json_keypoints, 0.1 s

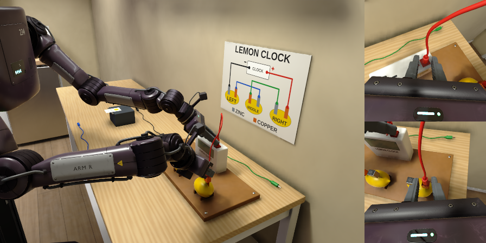R 673 -171 125, 57 47 -67, 63 -77 0, 25. L 734 -13 147, 73 -11 -68, -14 -99 1, 25. Base. Camera 533 -824 574, 9 91 -40, 99 -10 0
{"right": {"points": [604.9, -227.5, 206.0, 659.0, -153.7, 125.1, 687.9, -188.8, 125.2]}, "left": {"points": [647.0, -0.1, 228.0, 731.1, -35.4, 146.8, 737.5, 9.6, 146.5]}, "base": [0.0, 0.0, 0.000]}

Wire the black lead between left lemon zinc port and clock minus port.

{"right": {"points": [597.2, -234.6, 211.6, 651.1, -160.8, 130.6, 680.0, -195.9, 130.6]}, "left": {"points": [637.1, 1.0, 233.5, 721.2, -34.4, 152.3, 727.5, 10.7, 152.0]}}
